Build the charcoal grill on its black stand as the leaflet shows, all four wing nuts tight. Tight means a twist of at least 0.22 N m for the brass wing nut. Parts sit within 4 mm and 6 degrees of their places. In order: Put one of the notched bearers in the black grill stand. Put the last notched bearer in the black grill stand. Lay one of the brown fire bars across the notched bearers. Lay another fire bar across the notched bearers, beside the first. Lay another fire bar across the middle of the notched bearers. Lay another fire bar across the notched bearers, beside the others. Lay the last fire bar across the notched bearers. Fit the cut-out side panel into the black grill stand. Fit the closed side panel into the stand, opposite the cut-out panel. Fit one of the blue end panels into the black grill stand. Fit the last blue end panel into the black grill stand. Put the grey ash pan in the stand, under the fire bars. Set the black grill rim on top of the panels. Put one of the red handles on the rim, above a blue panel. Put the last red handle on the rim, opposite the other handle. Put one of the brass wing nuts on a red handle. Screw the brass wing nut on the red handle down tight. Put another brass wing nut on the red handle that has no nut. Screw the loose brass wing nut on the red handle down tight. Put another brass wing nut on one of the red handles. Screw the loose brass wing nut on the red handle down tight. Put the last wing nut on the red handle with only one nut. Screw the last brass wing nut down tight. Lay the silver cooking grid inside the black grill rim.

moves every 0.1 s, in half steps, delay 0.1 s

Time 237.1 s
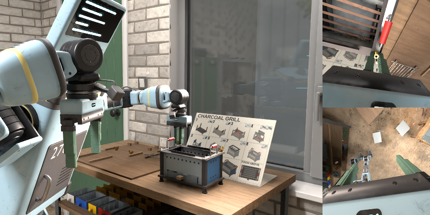C506 R455546418500600499480500402110e399516372 L519581618500600499420501560012e450531654

L500500498498584500500
L500500498498602500500
L500500498500604500500
L500500498500604500500
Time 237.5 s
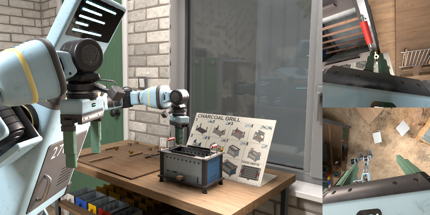C506 R455546418500600499480499402110e399516372 L519581618500600499468501595012e450532654

L500500498500606500500
L502500498500606500500
L502500498500604502500
L500500498498598502500
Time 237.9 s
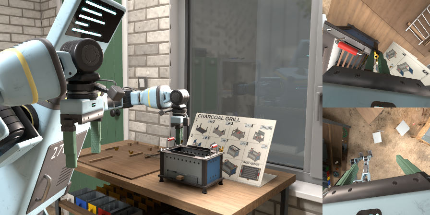C506 R455546418500600499480499402110e399516372 L519581618499600500543501590012e451532654

L500500498498592500500
L500500498498588500500
L500500498500582500500
L500500498500554500500
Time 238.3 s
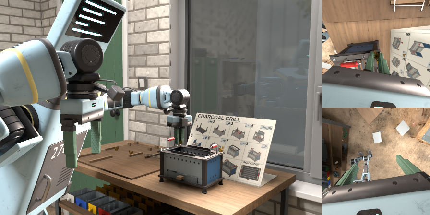C506 R455546418500600499480499402110e399516372 L519581618499600500589501545013e451532654

hold
hold
hold
L500500498500504500510
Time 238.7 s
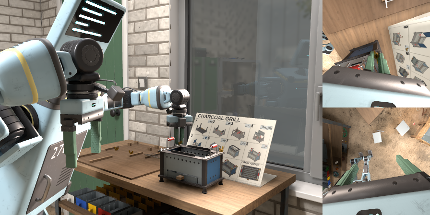C506 R455546418500600499480499402110e399516372 L519581618499600501595501532013e451532654

L500500498500504500509
hold
hold
L500486502
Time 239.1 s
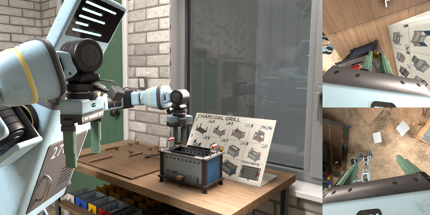C506 R455546417500600500480500402110e399516372 L519581617499600501595501531022e451532654

L500460502
L494440510
L479434527500496500500
L462454548498492500500
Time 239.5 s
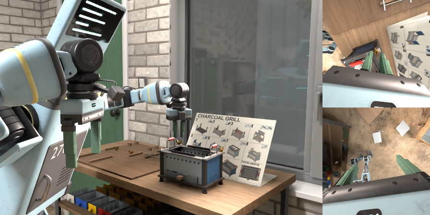C506 R455546417500600500480500402110e399516372 L518572619499600501595501531022e451531654

L445490567498490502500
L436516579500490502500
L432526583500490500500
L434528581500488500500
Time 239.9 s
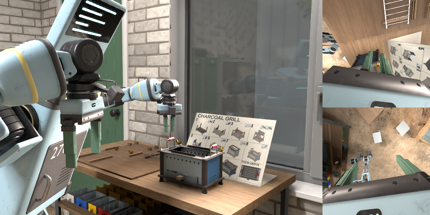C506 R455546418500600500480500402110e399516372 L506570634499600500593501537022e437531658

L434528579500488500500e409506510
L434530581500490500500e414510504
L436530581500490500500
L434530581500488502500
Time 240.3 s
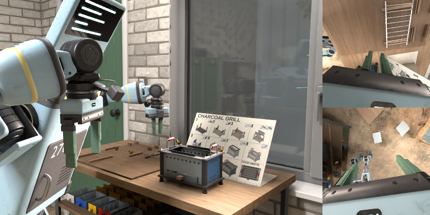C506 R455546417500600500480500402110e399516372 L491577652499600500589501545022e417532660

L434528579500488500500
L434530581500488500500
L434528581500488500500e441506487
L436528581502488500500e451510488
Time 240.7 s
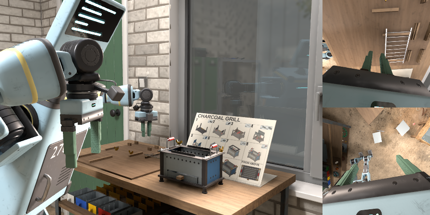C506 R455546417500600500480500402110e399516372 L477583669499600499585501553022e402531659

L436528581502490500500e455508488
L436528581500490500500e464504490
L434530581500488500500
L436530581500488500500
